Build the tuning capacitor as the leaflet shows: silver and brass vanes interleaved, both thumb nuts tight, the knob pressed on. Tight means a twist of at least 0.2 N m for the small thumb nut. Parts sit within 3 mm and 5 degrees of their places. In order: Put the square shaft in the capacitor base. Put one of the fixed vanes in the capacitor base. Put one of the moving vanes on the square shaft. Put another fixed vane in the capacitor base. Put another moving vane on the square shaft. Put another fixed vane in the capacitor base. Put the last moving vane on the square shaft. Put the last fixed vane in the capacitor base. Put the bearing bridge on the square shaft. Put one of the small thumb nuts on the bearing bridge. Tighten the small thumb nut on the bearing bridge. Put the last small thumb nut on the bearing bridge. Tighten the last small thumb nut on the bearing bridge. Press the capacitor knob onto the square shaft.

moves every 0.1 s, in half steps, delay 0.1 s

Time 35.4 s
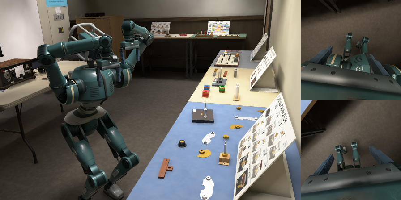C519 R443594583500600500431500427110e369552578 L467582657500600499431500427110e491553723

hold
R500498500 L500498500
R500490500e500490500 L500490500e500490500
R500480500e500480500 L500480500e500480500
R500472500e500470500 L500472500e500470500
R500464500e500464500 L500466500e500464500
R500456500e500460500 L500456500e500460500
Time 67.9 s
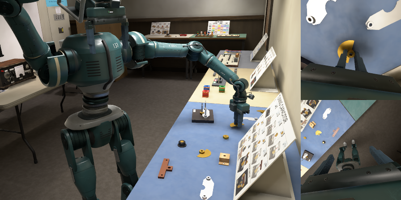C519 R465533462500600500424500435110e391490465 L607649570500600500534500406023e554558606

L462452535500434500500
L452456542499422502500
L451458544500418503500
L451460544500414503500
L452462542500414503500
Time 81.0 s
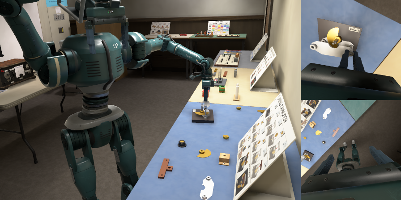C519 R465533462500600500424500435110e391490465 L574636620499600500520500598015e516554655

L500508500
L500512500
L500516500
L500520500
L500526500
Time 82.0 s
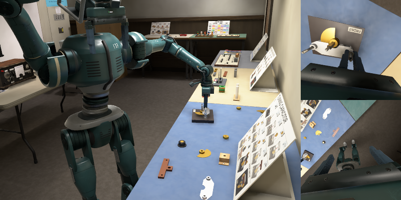C519 R465533462500600500424500435110e391490465 L574647620499600500520500598015e519555653

L500506500
hold
hold
hold
L500500500
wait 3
L500500500500500500515
hold
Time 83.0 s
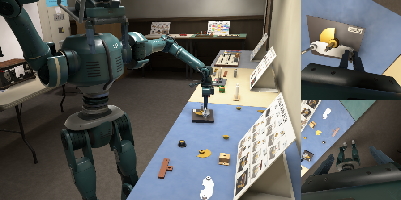C519 R465533462500600500424500435110e391490465 L574647620499600501520500598017e520555653

hold
hold
L500494500
L500476500
L498454496500498500514
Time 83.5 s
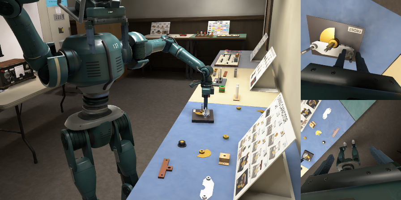C519 R465533462500600500424500435110e391490465 L575645620499600500520500598030e519555654

L494432481498496499500
L488428459500492497500
L480448429500486500500e509502494
L477470406502480501500e530508482
L475482398500480500500
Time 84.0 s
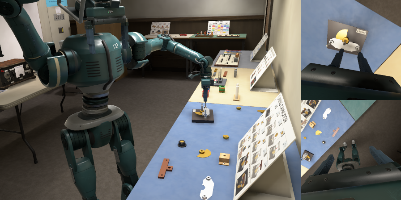C519 R465533462500600500424500435110e391490465 L571630605500600500509500600044e519554654

L474488397499480502500
L471496397499480502500
L472504396499480502500
L474516397499480502500
L473524398499478502500
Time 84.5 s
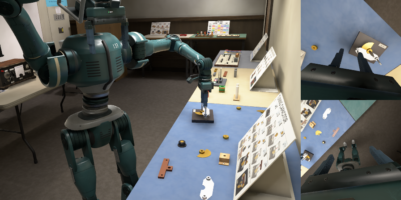C519 R465533462500600500424500435110e391490465 L565629579500600500492500600044e535553641

L473528401502478501500
L475530402500480500500
L475532402499480502500
L475532402499480502500e549504402
L474532400500480500500
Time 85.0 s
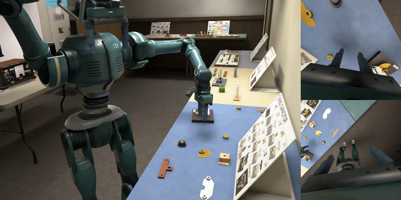C519 R465533462500600500424500435110e391490465 L558638551499600500473499596044e551555616

L476530401500480500500
L474530400499480502500
L475530402500482500500
L475528408498482499500
L480524421498484499500
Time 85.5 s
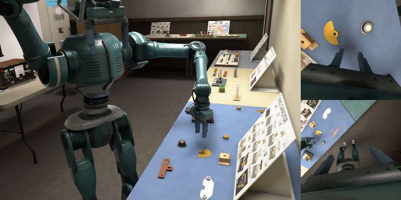C519 R465533462500600500424500435110e391490465 L551647523500600501456499590044e557560588

L484520441500488500500
L489512460499492502500
L493506475
L497504488498498499500
hold
